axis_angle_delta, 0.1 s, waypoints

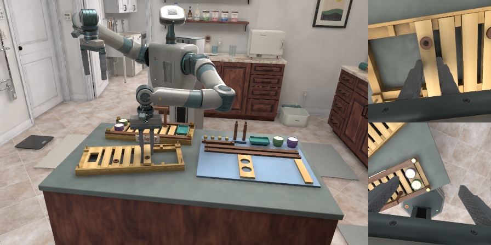R 603 1 318, 0 0 -100, 0 -100 0, 128. L 633 377 45, 3 3 -100, 72 -69 0, 29. Base. Camera 1325 1126 636, -72 -57 -40, -63 78 2

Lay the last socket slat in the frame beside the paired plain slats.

right position: 0.0 0.0 0.0; rotation: 0.70 -0.72 0.01 0.1
left position: 0.1 0.0 -0.9; rotation: -0.77 0.64 -0.01 2.0; gripper: 1.8
base: 0.1 0.0 0.0
